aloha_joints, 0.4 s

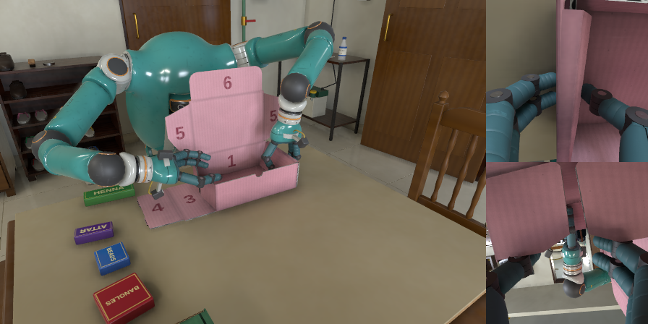R joints 72 57 -27 83 -48 68 24, 573 -98 95, -4 97 -25, -99 -1 11, 56, tips 0 -37 146, 12 36 146, -12 36 147. L joints 135 56 -106 87 -62 71 -38, 557 115 38, -10 -8 -99, 2 -100 8, 21, tips 0 22 144, 12 -17 145, -12 -16 146. Torso joints 318. Base. Camera 1234 -331 475, -80 39 -46, 44 90 0
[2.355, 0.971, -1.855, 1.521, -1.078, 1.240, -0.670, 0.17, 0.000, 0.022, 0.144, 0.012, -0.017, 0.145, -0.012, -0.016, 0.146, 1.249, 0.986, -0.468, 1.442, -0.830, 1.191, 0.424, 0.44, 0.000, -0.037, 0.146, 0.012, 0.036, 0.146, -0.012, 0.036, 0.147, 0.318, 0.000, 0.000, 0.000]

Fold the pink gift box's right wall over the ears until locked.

[2.355, 0.972, -1.856, 1.520, -1.079, 1.243, -0.671, 0.00, 0.000, -0.002, 0.134, 0.012, 0.000, 0.138, -0.012, 0.001, 0.139, 1.245, 0.984, -0.471, 1.438, -0.830, 1.193, 0.425, 0.45, 0.000, -0.038, 0.146, 0.012, 0.036, 0.147, -0.012, 0.036, 0.147, 0.317, 0.000, 0.000, 0.000]
